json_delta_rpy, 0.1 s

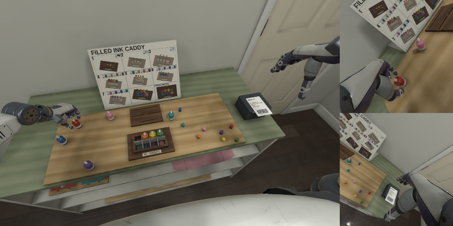R 386 -432 1146, 0 0 -100, 100 0 0, 96, tips 15 -12 123, 21 106 124, 4 106 125, -13 107 122, -28 104 102. L 607 331 856, 0 0 -100, -91 42 0, 26, tips 15 -18 124, 15 -75 125, 6 -43 74, -10 -40 66, -21 -39 59. Base. Camera 123 -16 1448, 59 -13 -80, -22 -98 0

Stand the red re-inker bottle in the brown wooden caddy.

{"left": {"grip": 0.20, "thumb": {"thumb_x": 0.0, "thumb_y": -3.1, "thumb_z": 0.0}, "index": {"index_x": 0.0, "index_y": 1.9, "index_z": 0.0}}}
